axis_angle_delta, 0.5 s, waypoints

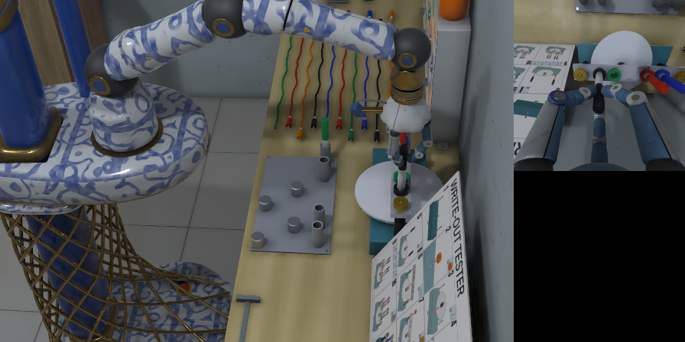R 649 -136 216, 0 0 -100, 51 86 0, 10, tips 0 -13 146, 10 6 146, -12 7 146. Base. Camera 544 -1331 1302, -11 72 -68, 99 8 -7

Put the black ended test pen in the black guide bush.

position: -0.1 0.0 -3.0; rotation: -0.59 0.81 0.05 0.3; gripper: 0.0; thumb: 0.0 1.7 -1.0; index: -2.1 -1.3 -1.5; middle: 2.1 -1.3 -1.5
base: 0.0 0.0 0.0
